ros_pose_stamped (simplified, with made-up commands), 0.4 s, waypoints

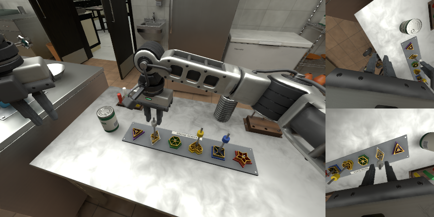R 421 49 123, 0 0 -100, 31 95 0, 28. L 315 285 233, 0 0 -100, 59 -81 0, 20. Base. Head 3 43. Camera 123 4 451, 73 4 -68, 5 -100 0
right_pose: {position: {x: 0.4206, y: 0.0493, z: 0.1227}, orientation: {x: 0.160, y: 0.987, z: 0.000, w: 0.001}}
right_gripper: {position: 0.0283}
left_pose: {position: {x: 0.3153, y: 0.2849, z: 0.2328}, orientation: {x: -0.950, y: -0.312, z: 0.000, w: 0.000}}
left_gripper: {position: 0.0200}
base: {forward: 0.0000, left: 0.0000, turn_left: 0.000}
head: {pan: 0.051, tilt: 0.749}

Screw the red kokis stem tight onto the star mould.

right_pose: {position: {x: 0.4317, y: 0.0110, z: 0.1956}, orientation: {x: 0.070, y: 0.998, z: 0.001, w: 0.000}}
right_gripper: {position: 0.0343}
left_pose: {position: {x: 0.3153, y: 0.2849, z: 0.2327}, orientation: {x: -0.950, y: -0.312, z: 0.000, w: 0.000}}
